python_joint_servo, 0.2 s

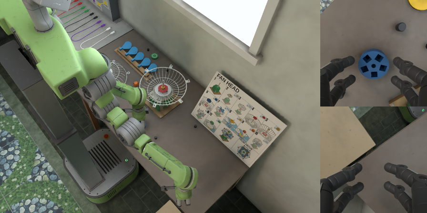R joints 85 0 69 38 129 136 -12, 121 -669 99, 0 1 -100, 56 83 1, 36, tips 19 -26 147, 18 26 146, -18 26 147, -18 -26 147. L joints -71 -6 71 32 41 -120 -18, 232 -236 41, 0 0 -100, 64 77 0, 64, tips 19 40 147, 18 -40 146, -18 -40 147, -18 40 147. Torso joints 729. Base. Camera -165 -854 1350, 35 40 -84, 75 -66 0
right.servo_j([1.486, -0.002, 1.201, 0.658, 2.258, 2.367, -0.204])
right.gripper.move(0.036)
right.move_thumb(0.019, -0.026, 0.147)
right.move_index(0.018, 0.026, 0.146)
right.move_middle(-0.018, 0.026, 0.147)
right.move_ring(-0.018, -0.026, 0.147)
left.servo_j([-1.234, -0.106, 1.242, 0.559, 0.711, -2.091, -0.318])
left.gripper.move(0.064)
left.move_thumb(0.019, 0.040, 0.147)
left.move_index(0.018, -0.040, 0.146)
left.move_middle(-0.018, -0.040, 0.147)
left.move_ring(-0.018, 0.040, 0.147)
torso.move(0.729)
base.move(0.000, 0.000, 0.000)

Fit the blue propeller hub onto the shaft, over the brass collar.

right.move_ring(-0.018, -0.025, 0.147)
left.servo_j([-1.235, -0.095, 1.187, 0.565, 0.676, -2.029, -0.351])
left.move_middle(-0.018, -0.040, 0.146)
left.move_ring(-0.018, 0.040, 0.146)
